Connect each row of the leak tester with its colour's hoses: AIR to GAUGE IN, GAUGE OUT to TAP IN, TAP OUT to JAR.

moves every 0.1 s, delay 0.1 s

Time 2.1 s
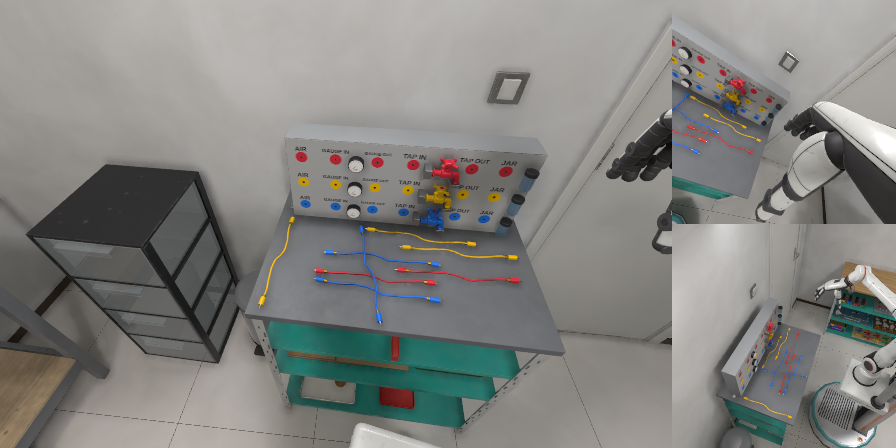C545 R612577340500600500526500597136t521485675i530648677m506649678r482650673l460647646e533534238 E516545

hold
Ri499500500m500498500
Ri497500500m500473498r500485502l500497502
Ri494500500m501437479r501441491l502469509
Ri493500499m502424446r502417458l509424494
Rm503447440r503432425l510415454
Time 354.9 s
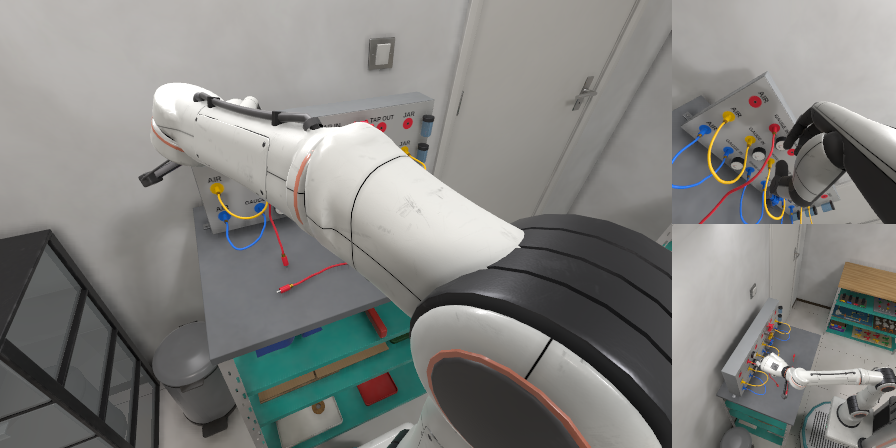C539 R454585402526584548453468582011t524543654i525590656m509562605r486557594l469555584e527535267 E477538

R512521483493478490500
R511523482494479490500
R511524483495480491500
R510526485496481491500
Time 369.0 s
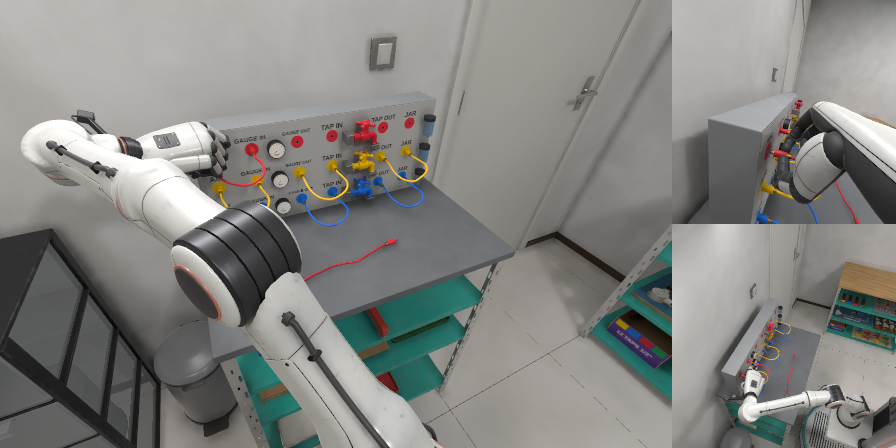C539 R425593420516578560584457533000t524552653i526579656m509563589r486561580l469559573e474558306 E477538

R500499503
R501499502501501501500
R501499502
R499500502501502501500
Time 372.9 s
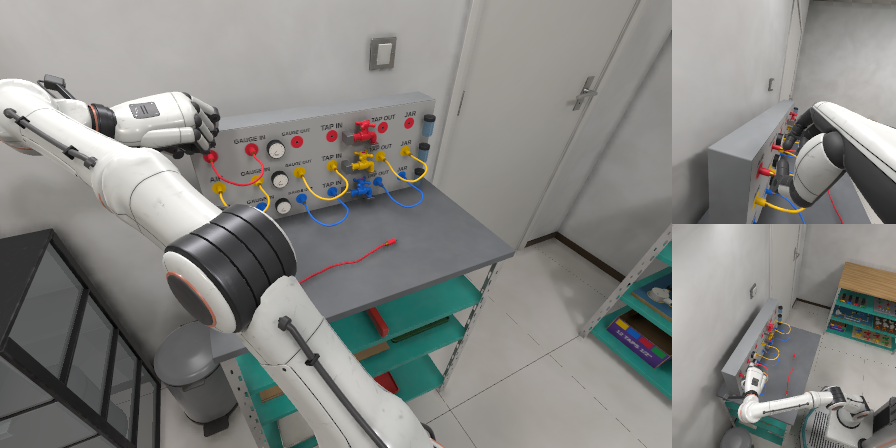C539 R423573414515578560584458533010t524544654i525589656m509562599r486559586l469557580e473559305 E477538

R502499500r500499506l500500502
Rm500500502r500500503l501500502
Rr500500502
Rl501499501 B500492500
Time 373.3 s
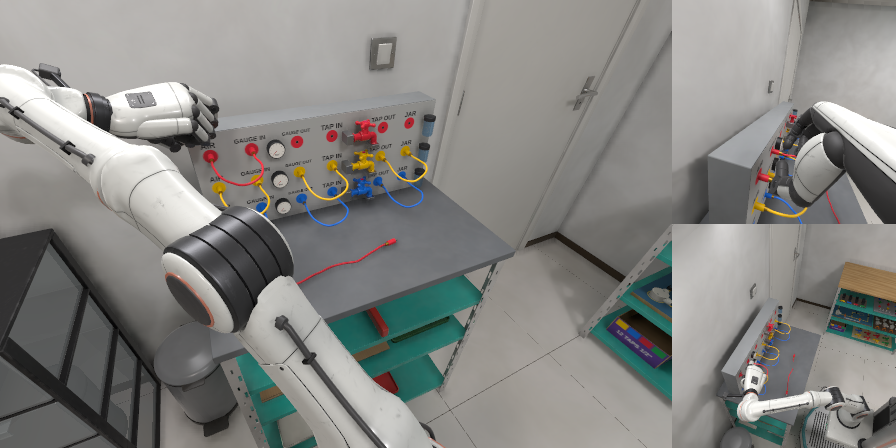C539 R423572414516578560584458533011t524543654i525590656m509561605r486557593l469556583e473559305 E477538

Rl500499501 B500477500
B500461500
B500450500
B500445500
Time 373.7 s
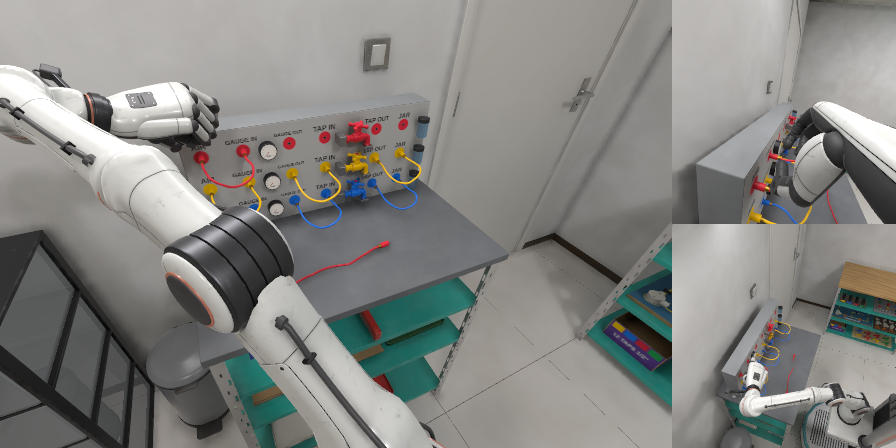C539 R424572415516578560584457533011t524543654i525590656m509562605r486557593l469555584e476558306 E477538

B500445500
R500499499 B500450500
B500460500
B500474500
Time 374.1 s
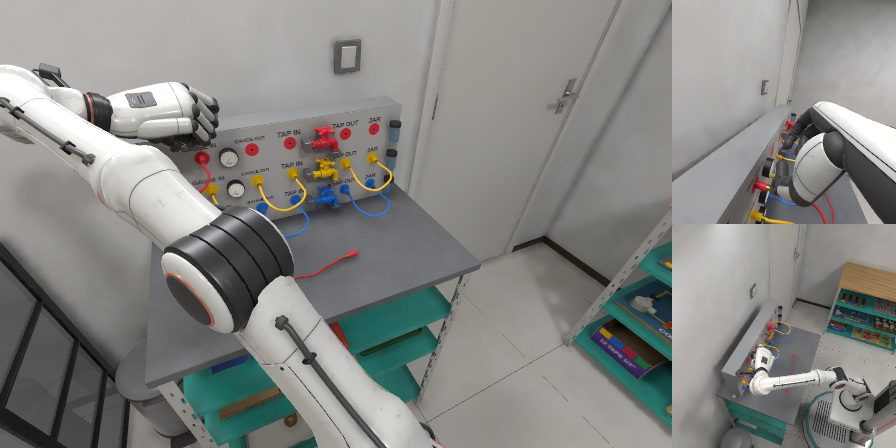C539 R423572414516578560584458533011t524543654i525590656m509562605r486557593l469555584e474559305 E477538

B500489500
hold
hold
hold
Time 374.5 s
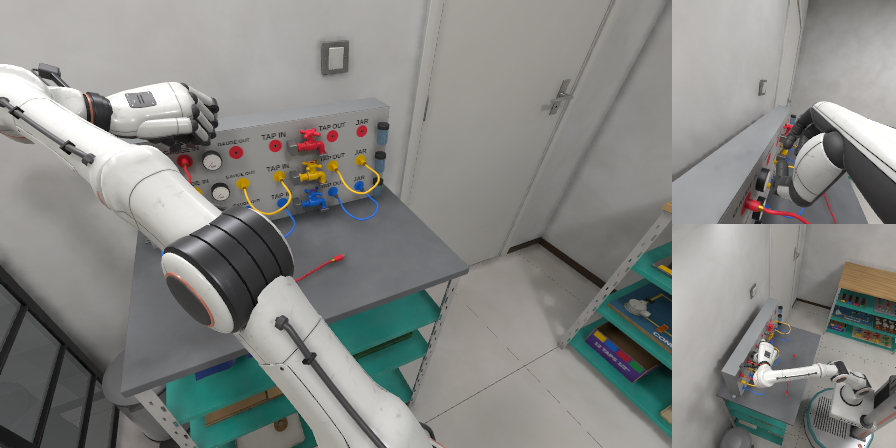C539 R423572414516578560584458533011t524543654i525590656m509562605r486557593l469555584e473559305 E477538

hold
R505501497496494501500
R507504494491488501500
R511505491488482502500
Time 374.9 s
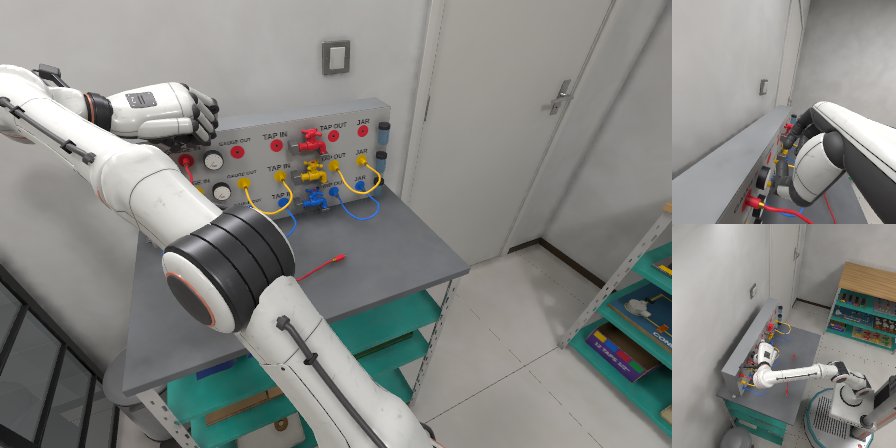C539 R423573414512581558582459539011t524543654i525590656m509562605r486557593l469555584e478553302 E477538

R512510489486478503500
R516513485485475504500
R517517483484473504500
R518520481485472505500
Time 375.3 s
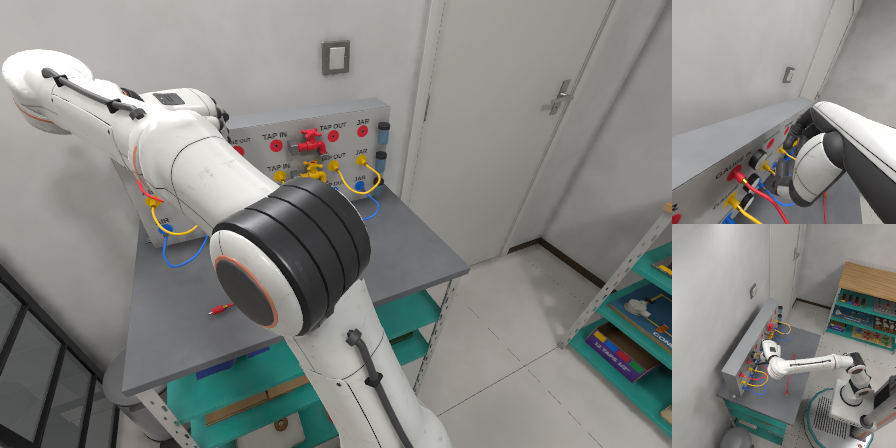C539 R427579408493591540565473571011t524543654i525590656m509562605r486557593l469555584e499541291 E477538

R519524479486471506500
R519526476488471507500
R518529475489472507500
R516530474492475507500
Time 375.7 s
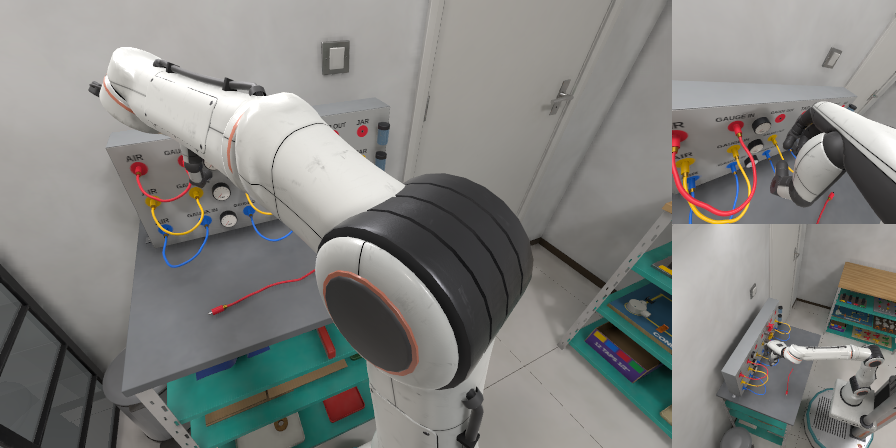C539 R433591398474595514530494595011t524543654i525590656m509562605r486557593l469555584e517535278 E477538

R514531474494476506500
R513532473495477506500
R511534471495479506500
R509536470497480506500
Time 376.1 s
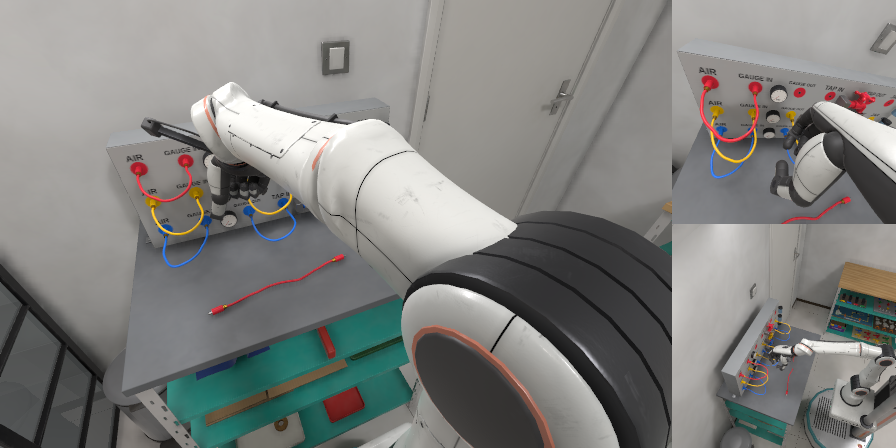C539 R438605386464593495496504600011t524543654i525590656m509562605r486557593l469555584e525535268 E477538

R507535471498482507500
R507535472499483506500
R506534473499484506500
R504534473499486505500
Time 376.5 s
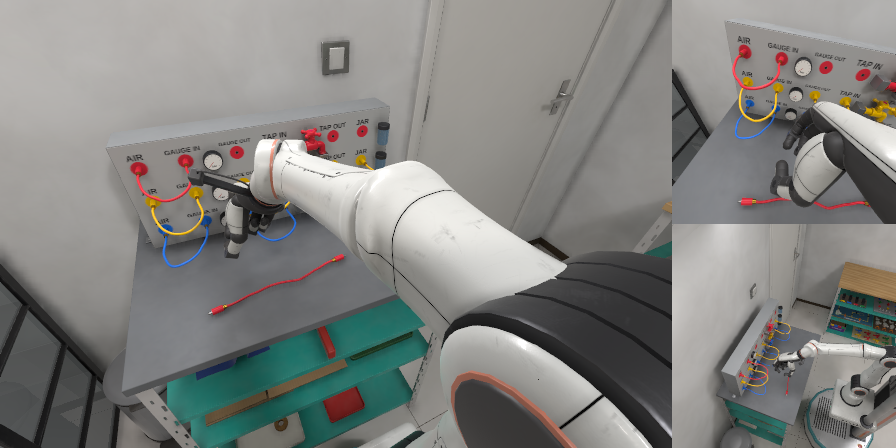C539 R441620373460590483470504595011t524543654i525590656m509562605r486557593l469555584e526535264 E477538

R503532474500487505500
R503529477501489505500
R503525482500491504500
R502521487500494502500
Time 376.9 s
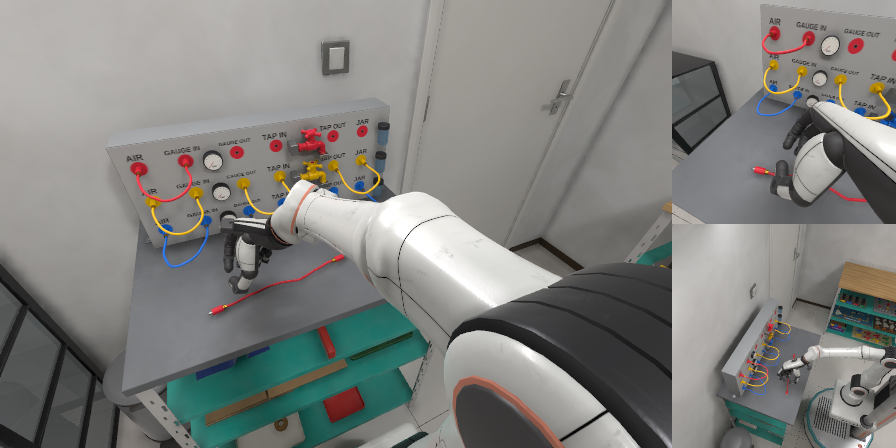C539 R442633362458587476453501588011t524543654i525590656m509562605r486557593l469555584e526535264 E477538

R501517492500496501500
R501511495500498501500
R501505498
hold
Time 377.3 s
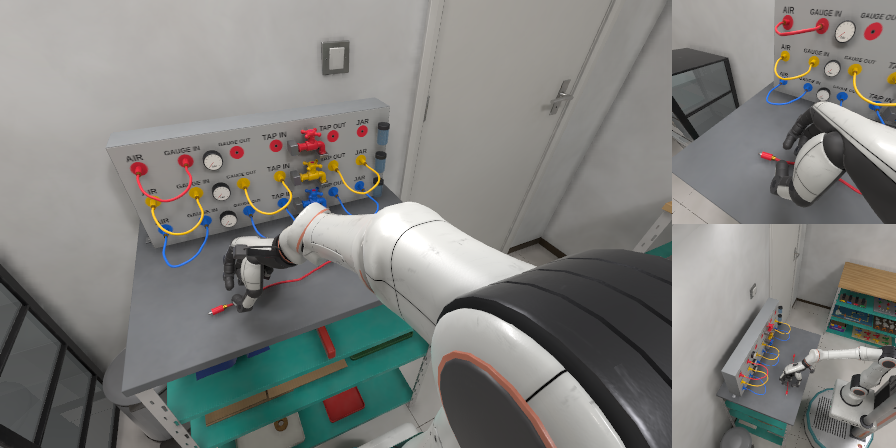C539 R442639359457587474448500586011t524543654i525590656m509562605r486557593l469555584e525535266 E477538

hold
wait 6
R500500500
R499500500
hold
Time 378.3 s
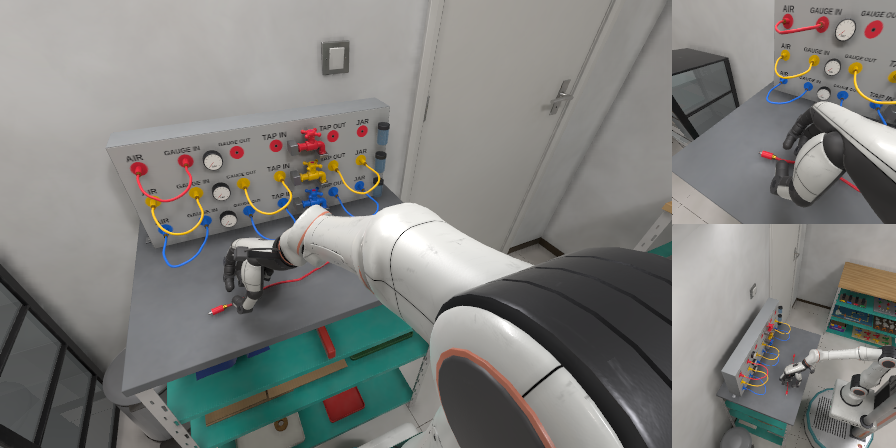C539 R442640359457587474448500586011t524543654i525590656m509562605r486557593l469555584e525535266 E477538

hold
hold
R494504498
R486508497500499501500
R483509496500498501500
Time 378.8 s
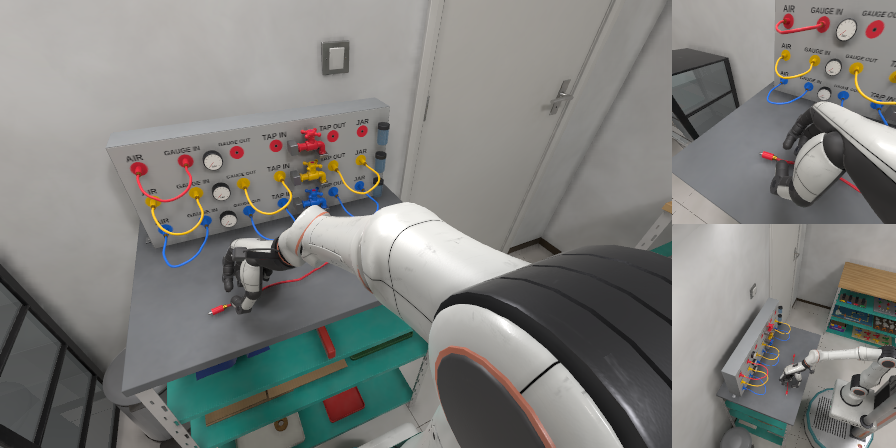C539 R440641358457587474448500586011t524543654i525590656m509562605r486557593l469555584e524535268 E477538

R484508496
R489510497501499500500
R495511498
R499509499
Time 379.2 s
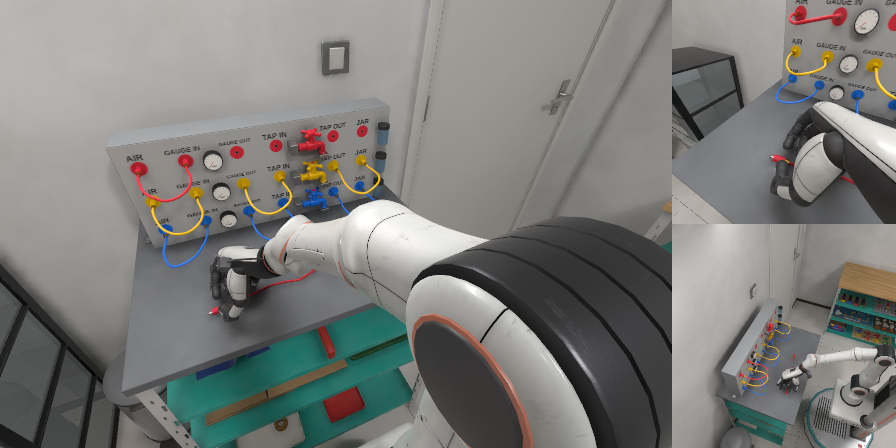C539 R434646357458587473446500584011t524543654i525590656m509562605r486557593l469555584e522535272 E477538

R500507499
hold
hold
hold
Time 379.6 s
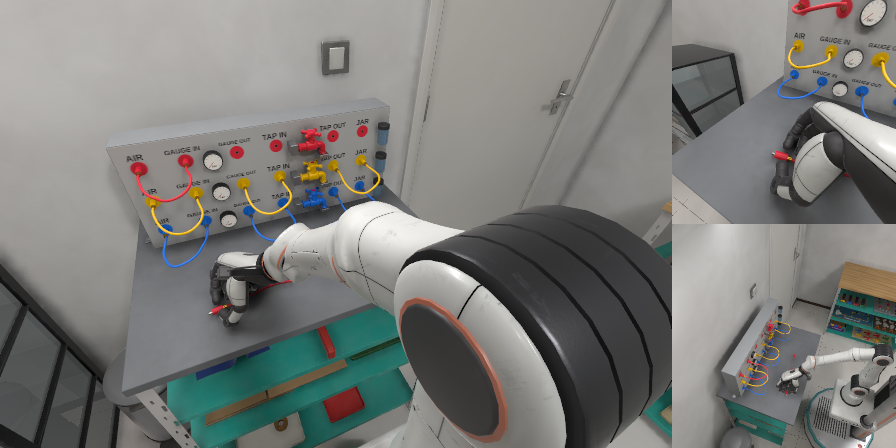C539 R434648356458587474446500584011t524543654i525590656m509562605r486557593l469555584e522535273 E477538

R501501500
R500502500
R500503500
R500504500t500500501
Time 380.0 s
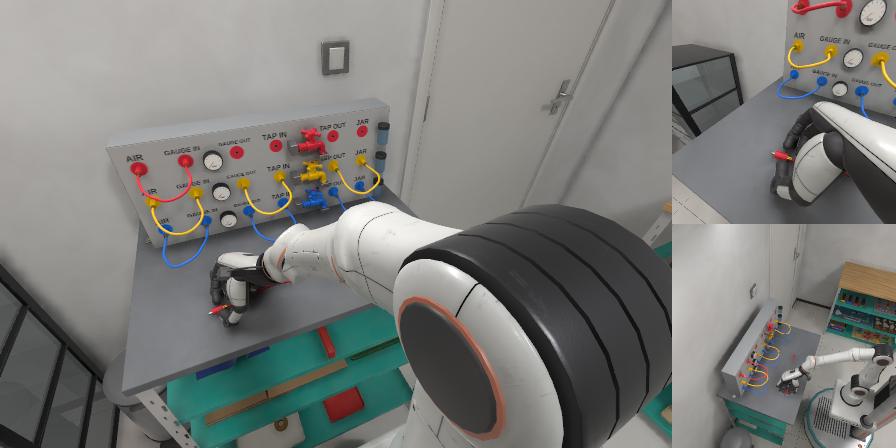C539 R433649357458587474446500584011t524544654i525590656m509562605r486557593l469555584e521535274 E477538

Rt500504501i500496500
hold
Ri500496501
Rt499502501i500496501
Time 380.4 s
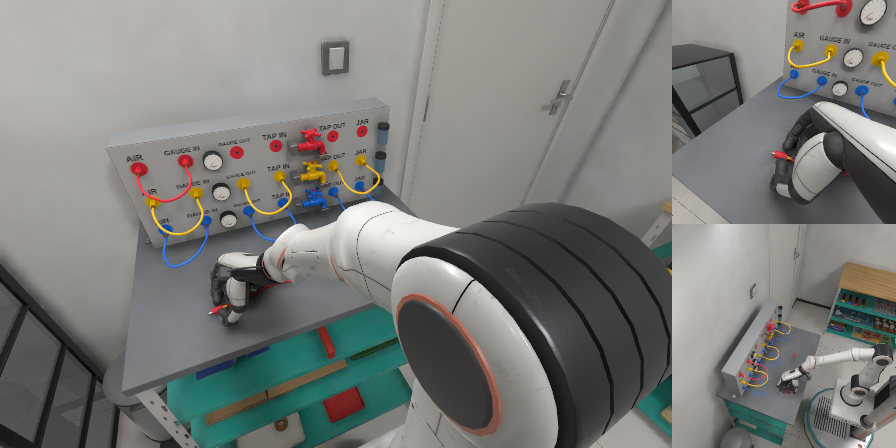C539 R433649357458587474446500584005t526547654i525586656m509562605r486557593l469555584e521535274 E477538

Rt498502501i500496501
R501502499t498503500i500495500
R501503499t499503500i501495500
Rt499504500i501495500
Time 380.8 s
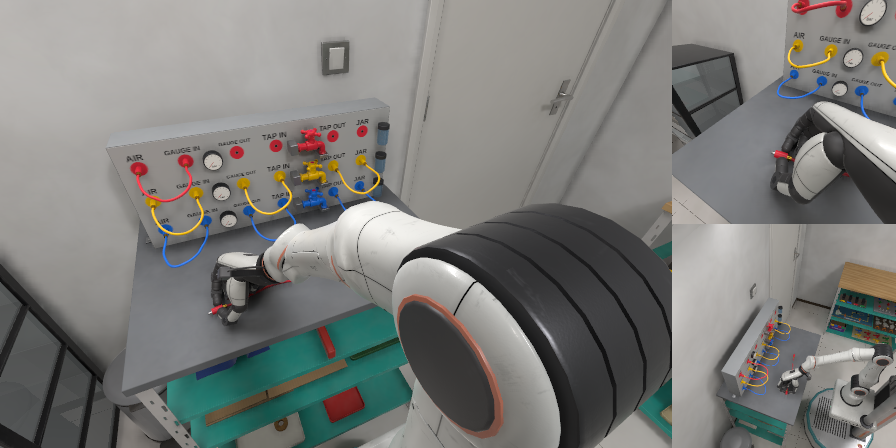C539 R434649357458587474446500584001t526549654i526581657m509562605r486557593l469555584e521535274 E477538

Rt499501500i500499499
Rt499506498i500495497m500500497r500501497l501501498
Rt500510495i502490494m500499495r500500496l501501496
Rt500512495i502489494m500500495r500500496
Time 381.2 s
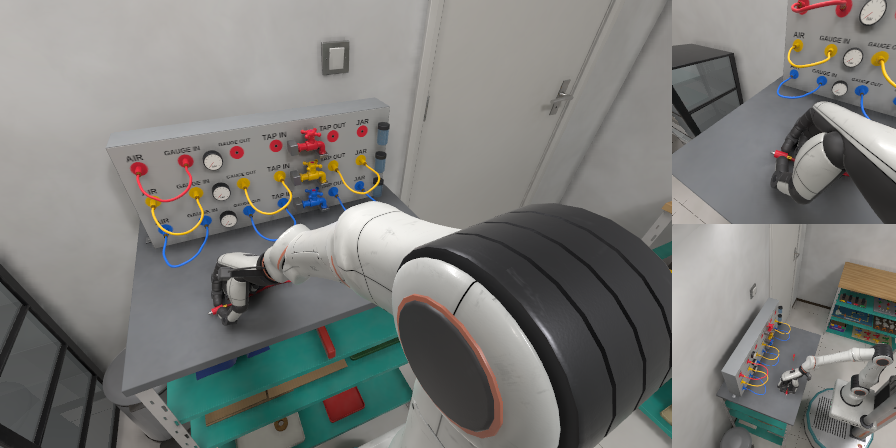C539 R434649357458587474446500584000t526550653i526579656m509562602r486557591l470556582e521535274 E477538

R500502500t500512495i502488494m500500495r500500496l501501496
Rm500500496r500500496l501501497
Rm500500496r500501496l501501497
Rm500500496r500501496l500501497
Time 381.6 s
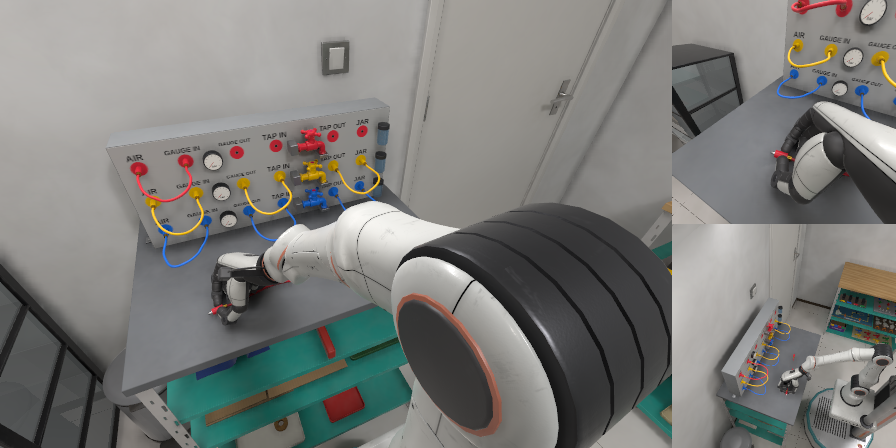C539 R434649357458587474446500584000t526551653i526578656m509562596r486557586l470557578e521535274 E477538

Rm500500496r499501496l500501497
R500495500499501501500m500500496r499501496l500501497
R500482500498502501500
R499468500497503500500t500510496i502491495m500501497r500502498l500501498
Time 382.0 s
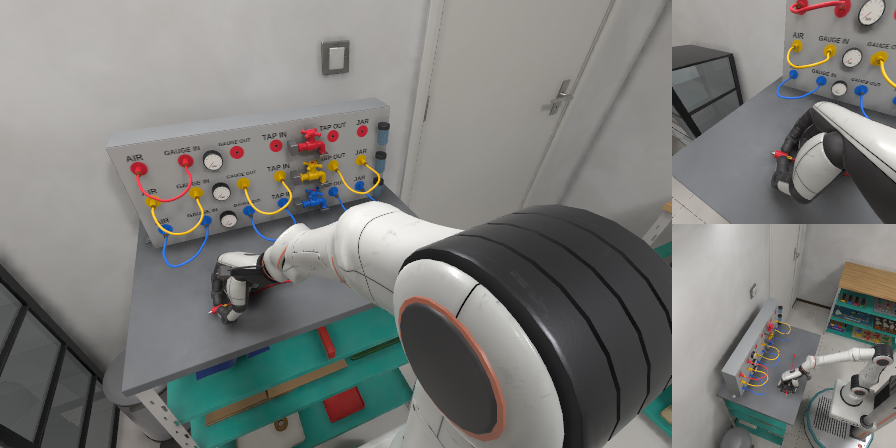C539 R434646357457586473448500585000t525551654i526578656m509562591r486558581l469559574e522535272 E477538

R500458500496505500500t500509496i501492496m500502498r500502498l500501498
R501454501494507499500t501510496i502491495m500502498
R503452502493509498500t501512495i502489494r499502499
R503452502494511496500
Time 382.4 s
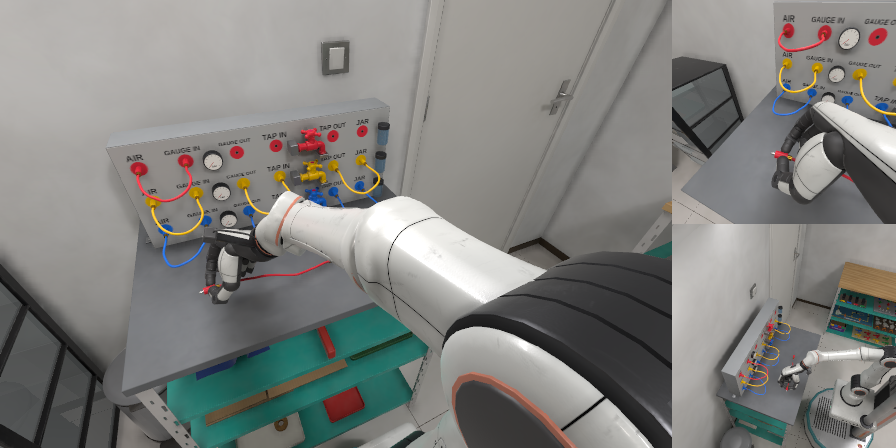C539 R433627357454584471457508590000t525551654i526579656m509564589r486560580l469560572e527536263 E477538

R504450502494512495500t501513495i502488494
R504448503496513493500
R505445505498515491500
R506443507500518491500
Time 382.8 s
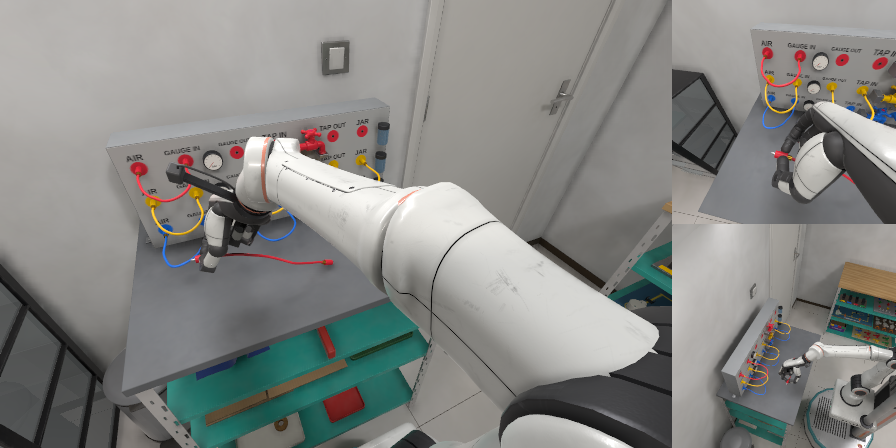C539 R435605359456587475477516596000t525551654i526579656m509564589r485561580l469560572e532537257 E477538

R507442509502521492500
R509443511504523493500
R511449512506524495500
R514459514506525497500
